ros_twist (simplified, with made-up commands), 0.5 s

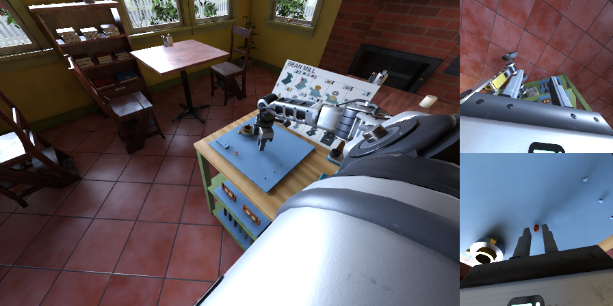R 404 -513 818, 0 0 -100, -81 58 0, 23. L 359 240 1003, 0 0 -100, 87 -50 -1, 52. Base. Head -42 47. Camera 99 -53 1343, 51 -46 -73, -67 -74 0

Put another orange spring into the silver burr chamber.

right_twist: {linear: {x: 0.000, y: 0.000, z: -0.004}, angular: {x: 0.00, y: 0.00, z: 0.00}}
right_gripper: {position: 0.000}
left_twist: {linear: {x: 0.000, y: 0.000, z: 0.000}, angular: {x: 0.00, y: 0.00, z: 0.00}}
left_gripper: {position: 0.052}
cmd_vel: {linear: {x: 0.000, y: 0.000}, angular: {z: 0.000}}
head: {pan: 0.00, tilt: 0.00}
